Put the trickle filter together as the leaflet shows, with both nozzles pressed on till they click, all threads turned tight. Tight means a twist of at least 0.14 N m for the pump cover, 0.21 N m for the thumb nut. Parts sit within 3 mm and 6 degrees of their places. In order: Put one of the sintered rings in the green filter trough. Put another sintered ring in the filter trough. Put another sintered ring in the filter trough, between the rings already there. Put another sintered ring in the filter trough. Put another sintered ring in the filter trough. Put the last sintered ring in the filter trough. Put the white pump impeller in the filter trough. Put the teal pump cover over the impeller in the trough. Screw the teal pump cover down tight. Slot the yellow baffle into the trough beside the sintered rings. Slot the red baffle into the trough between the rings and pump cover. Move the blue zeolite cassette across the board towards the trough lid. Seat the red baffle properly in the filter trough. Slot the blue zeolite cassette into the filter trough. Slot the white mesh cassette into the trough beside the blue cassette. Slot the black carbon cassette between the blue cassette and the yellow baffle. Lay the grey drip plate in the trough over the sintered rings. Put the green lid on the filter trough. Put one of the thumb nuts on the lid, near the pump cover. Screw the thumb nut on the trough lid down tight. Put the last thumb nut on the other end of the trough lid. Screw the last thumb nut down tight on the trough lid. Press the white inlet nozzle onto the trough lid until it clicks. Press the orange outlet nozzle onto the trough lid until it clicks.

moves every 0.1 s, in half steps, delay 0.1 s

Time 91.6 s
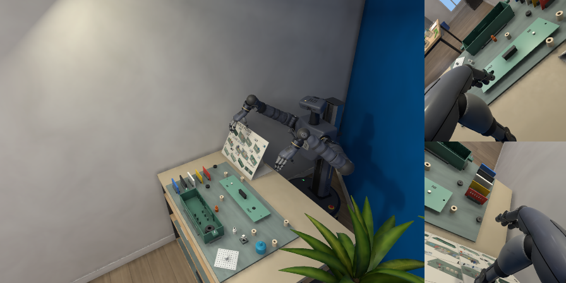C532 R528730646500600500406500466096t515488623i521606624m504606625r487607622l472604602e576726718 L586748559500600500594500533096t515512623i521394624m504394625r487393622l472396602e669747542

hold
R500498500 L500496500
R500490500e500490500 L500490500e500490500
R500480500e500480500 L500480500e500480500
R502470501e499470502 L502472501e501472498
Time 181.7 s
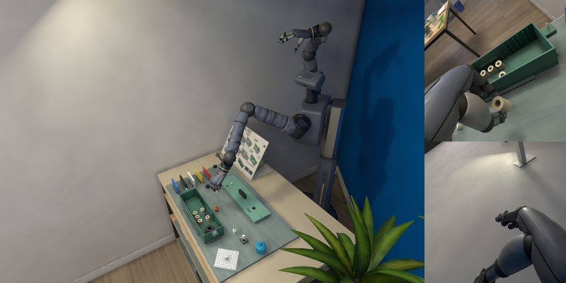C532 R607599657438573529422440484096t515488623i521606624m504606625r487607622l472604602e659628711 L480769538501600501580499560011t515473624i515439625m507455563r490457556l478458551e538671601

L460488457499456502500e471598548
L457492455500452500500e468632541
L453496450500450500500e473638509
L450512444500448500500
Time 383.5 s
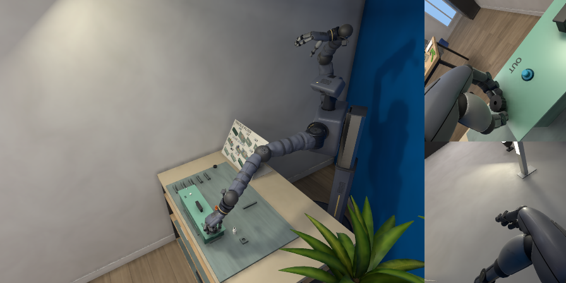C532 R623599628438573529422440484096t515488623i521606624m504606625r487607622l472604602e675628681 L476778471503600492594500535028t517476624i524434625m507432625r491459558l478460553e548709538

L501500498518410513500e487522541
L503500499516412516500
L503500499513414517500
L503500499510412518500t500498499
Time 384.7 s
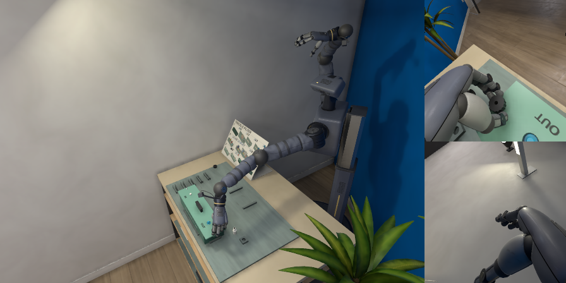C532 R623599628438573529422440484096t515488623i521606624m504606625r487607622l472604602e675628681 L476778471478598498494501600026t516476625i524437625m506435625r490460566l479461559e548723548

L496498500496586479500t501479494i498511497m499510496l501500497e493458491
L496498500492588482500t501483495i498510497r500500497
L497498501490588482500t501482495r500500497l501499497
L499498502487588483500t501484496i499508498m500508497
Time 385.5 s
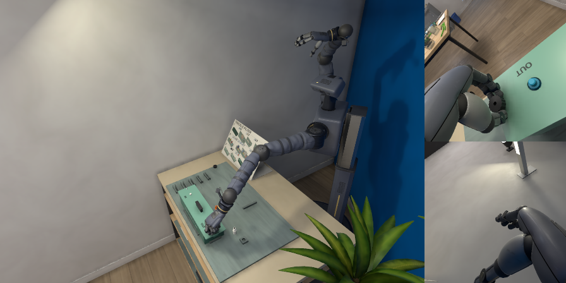C532 R623599628438573529422440484096t515488623i521606624m504606625r487607622l472604602e675628681 L475778472502599490596501528022t516474624i524438625m506437625r490459558l479460553e549708537

L505500503476598497500t500482495i498509497
L504500500478588501500t500491498i500504499m500504498
L504500500483566501500t499500500i501500500m499500500r500500501l500501501
L505502499490540501500t499501500i500498500m500498500
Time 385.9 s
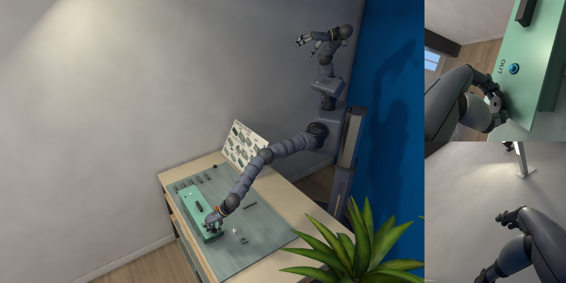C532 R623599628438573529422440484096t515488623i521606624m504606625r487607622l472604602e675628681 L476778472492597476595500468023t518475624i524437625m506437625r490459557l478460552e552708528

Lt498502500i500497500m500497500
Lt499502500m500497500
Lt499502500
Lt499500500
L498502499501490498500t500499500i500499501
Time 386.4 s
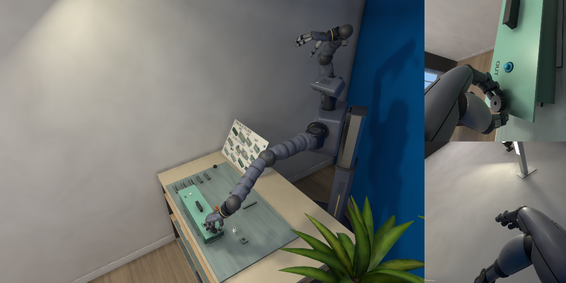C532 R623599628438573529422440484096t515488623i521606624m504606625r487607622l472604602e675628681 L476778472490596476592500461029t516478624i524435625m506433625r490459558l478461553e553709526

L499504497506472497500
L498504496514446496500e488488528
L497504494518418497500i500498500
L497504494522404499500
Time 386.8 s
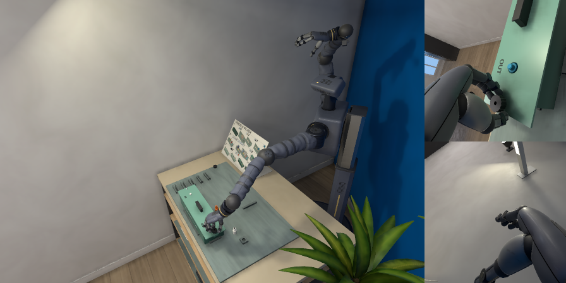C532 R624599628438573529422440484096t515488623i521606624m504606625r487607622l472604602e675628681 L476778472497598481599501488028t516477624i524434625m506433625r490459558l478461553e551707532

L499502495521404503500
L499500495519408507500e487514546
L500500496517410510500
L502500497515412514500
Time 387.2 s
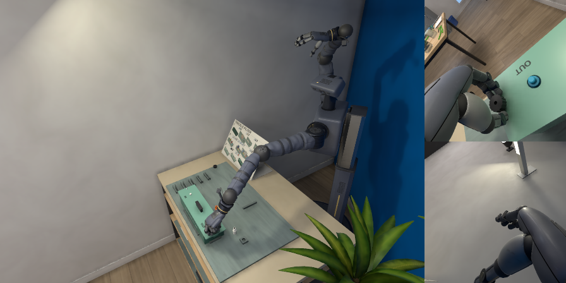C532 R623599628438573529422440484096t515488623i521606624m504606625r487607622l472604602e675628681 L476778471502600497584500554029t516477625i524433625m506433625r490459558l478461553e548711541

L502500501513412517500t500499500i500501500
L503500502509412519500
L503500502507412520500e499536525
L503500502506412522500t500499499
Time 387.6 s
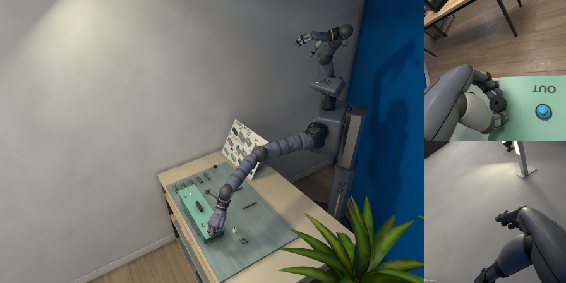C532 R623599628438573529422440484096t515488623i521606624m504606625r487607622l472604602e675628681 L476778471490599504542501591028t516477625i524434625m506433625r490459558l478461553e547717548

L503500502502422520500t499494500i500504500m501505500r500501508l501500507
L503500502500438516500t499495500
Lt499501500i500502500m500502500
L500500500501508498500t502492498i499502499m500503498r500499501l500500501
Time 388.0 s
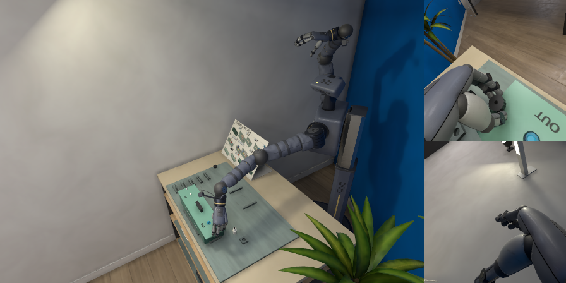C532 R623599628438573529422440484096t515488623i521606624m504606625r487607622l472604602e675628681 L476778471477597496488501599025t515475625i524436625m507435626r490460564l479461558e548723548

L497500498502544489500t503484496i498506498m499507497r500500497l500500497
L497500498501570482500t503477493i498509497m499510496e495466504
L497498498498584480500r500500497l501499497
L497498498493588480500t501479494i499510497m500510496r500500497l501499498
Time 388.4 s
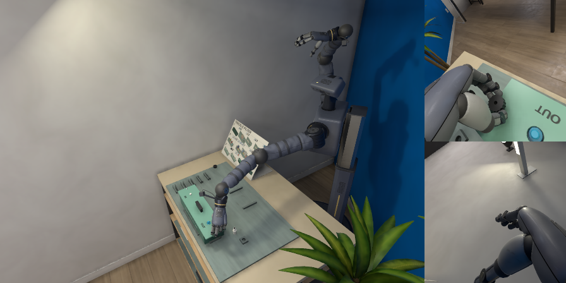C532 R623599628438573529422440484096t515488623i521606624m504606625r487607622l472604602e675628681 L476778471485599503521500598022t517473624i523436625m505436625r490460563l479461557e547718548

L497498498490588482500r500500497l501499498
L497498501487588483500t499479493r500500497l500500498
L499498502484588484500r500500497l500500498e507464460
L499500502482590487500
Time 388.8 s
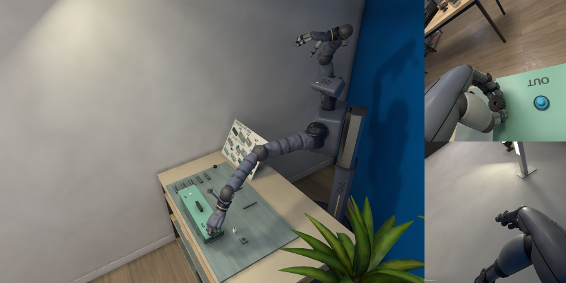C532 R623599628438573529422440484096t515488623i521606624m504606625r487607622l472604602e675628681 L476778471498600502570500572022t517474624i524437625m506436625r490460560l479460554e547712544

L502500501480590491500t499479494r500499498l500499498
L502500501478594494500
L503500502476598497500e518494446
L504502500477590500500t499488497i499505499m500505498
